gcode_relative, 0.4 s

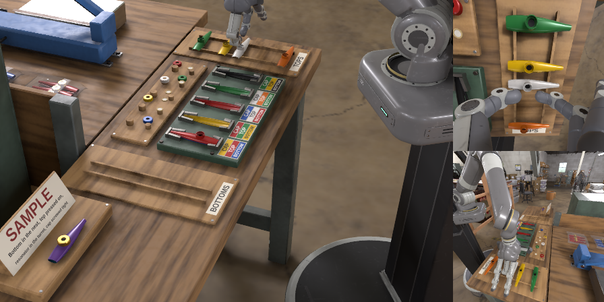R 329 -512 39, -3 -4 -100, -55 -83 5, 24, tips 0 -25 158, 30 125 157, 0 22 160, -30 123 158. Base. Camera 790 1213 976, -19 -78 -60, -97 23 1

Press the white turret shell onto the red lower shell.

G91 G1 X0.1 Y0.0 Z-23.1 A0.0 B0.0 C0.0 S24.1
